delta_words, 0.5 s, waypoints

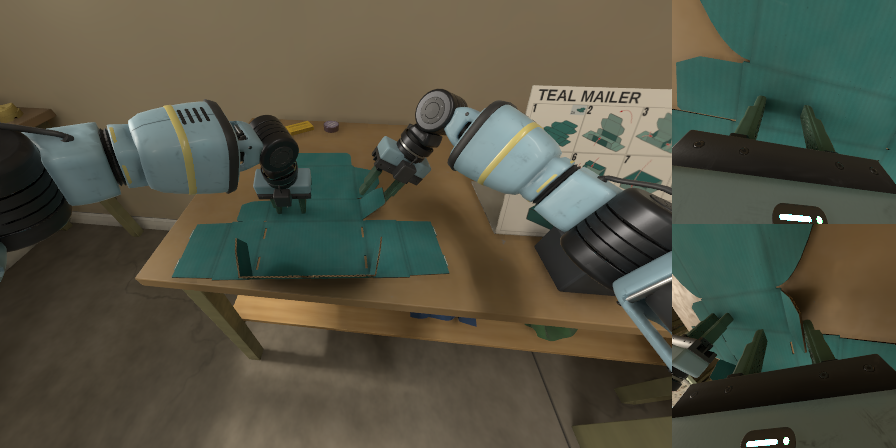R 89 378 439, -47 88 -1, 88 47 2, 48. L -109 421 434, -1 97 25, 100 0 2, 47. Base. Head 0 48. Camera 438, 0 74 67, 100 0 0

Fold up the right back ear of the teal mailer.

R left 59 up 12 near 1 tipright 1 close 1 L right 1 down 10 tipaway 0 open 1 B500500500
